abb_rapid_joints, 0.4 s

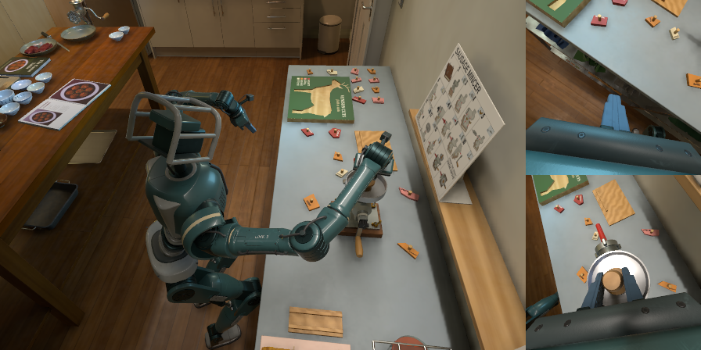R joints 118 42 -97 66 -62 79 -23, 601 -233 304, 35 42 -84, 76 -65 -1, 31. L joints 91 82 -67 136 -94 86 47, 389 291 180, 49 -7 -87, -13 -99 0, 0. Torso joints 306. Base. Camera 3 -812 1118, 24 64 -73, 91 -40 -5
T_ROB_R: MoveAbsJ [118.2,42.1,-96.9,66.0,-62.1,79.5,-23.2], vmax, fine, tool0;
T_ROB_R: g_MoveTo 30.6;
T_ROB_L: MoveAbsJ [91.0,81.7,-66.9,135.6,-94.3,86.0,46.6], vmax, fine, tool0;
T_ROB_L: g_MoveTo 0.0;
Set_torso [305.7];
Set_base [0.0,0.0,0.0];

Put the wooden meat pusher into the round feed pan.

T_ROB_R: MoveAbsJ [117.1,44.2,-99.6,70.3,-61.8,75.1,-22.9], vmax, fine, tool0;
T_ROB_R: g_MoveTo 15.5;
T_ROB_L: MoveAbsJ [91.0,81.7,-66.9,135.6,-94.2,86.1,46.5], vmax, fine, tool0;
T_ROB_L: g_MoveTo 0.2;
